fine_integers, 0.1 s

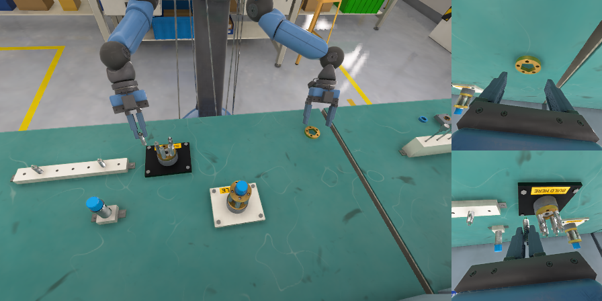R 551 -134 110, 59 30 -74, -46 89 0, 13. L 364 464 55, 60 1 -80, -2 100 0, 78. Camera 939 123 629, -57 1 -82, -8 99 7
55068,-13444,11014,-5701,23534,2164,1308,36415,46434,5483,-211,24984,91,7801

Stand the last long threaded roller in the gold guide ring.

54014,-9271,11191,-6688,23321,2537,1099,36424,46443,5479,-210,24983,85,7801
